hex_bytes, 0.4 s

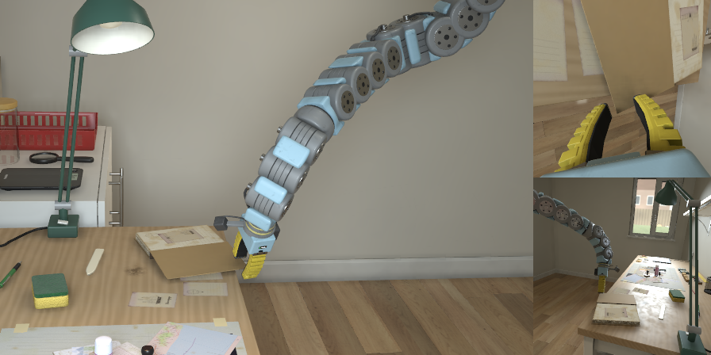R -14 728 1685, -21 87 45, -37 -50 78, 40. Base. Camera 741, 1 30 95, 100 -5 0

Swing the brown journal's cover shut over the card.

7FA870861800800800932800800800
